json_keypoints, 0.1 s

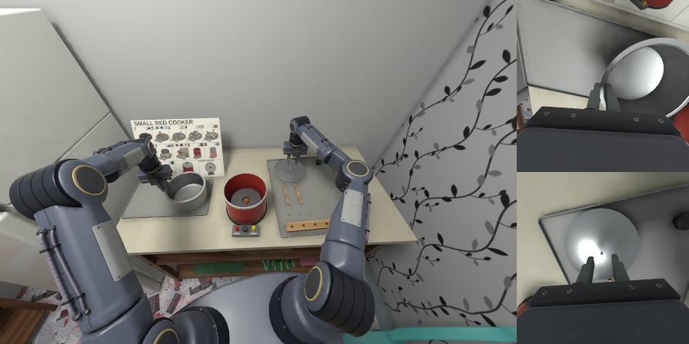R 636 -354 872, 0 0 -100, -25 -97 0, 32. L 597 262 897, -1 0 -100, -4 -100 0, 9. Base. Head -14 47. Camera 51 -20 1504, 66 -17 -74, -25 -97 0
{"right": {"points": [636.2, -354.3, 992.0, 643.0, -329.1, 872.0, 629.8, -379.3, 872.0]}, "left": {"points": [597.9, 261.9, 1016.6, 596.3, 247.5, 896.5, 597.5, 276.8, 896.6]}, "base": [0.0, 0.0, 0.000], "head": [-0.251, 0.825]}

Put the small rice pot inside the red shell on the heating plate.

{"right": {"points": [636.3, -354.2, 991.9, 643.1, -329.1, 871.9, 629.9, -379.3, 871.9]}, "left": {"points": [598.1, 261.8, 1019.8, 596.6, 252.0, 899.8, 597.5, 272.1, 899.8]}, "base": [0.0, 0.1, 0.000]}
